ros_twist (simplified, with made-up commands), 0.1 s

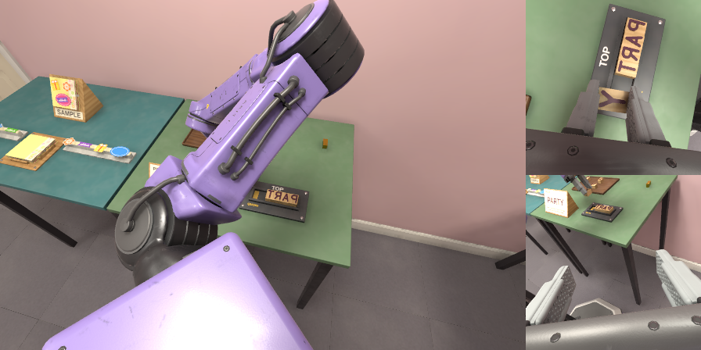R 335 -188 1110, 13 90 -43, 98 -17 -6, 94. L 318 442 945, 38 -36 -85, -69 -72 -1, 33. Base. Head 56 52. Camera 92 62 1494, 34 51 -79, 83 -56 0

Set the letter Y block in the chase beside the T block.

right_twist: {linear: {x: 0.000, y: 0.000, z: 0.000}, angular: {x: 0.00, y: 0.00, z: 0.00}}
right_gripper: {position: 0.094}
left_twist: {linear: {x: 0.008, y: -0.041, z: -0.077}, angular: {x: 0.00, y: 0.00, z: 0.00}}
left_gripper: {position: 0.025}
cmd_vel: {linear: {x: 0.000, y: 0.000}, angular: {z: 0.00}}
head: {pan: 0.00, tilt: 0.00}
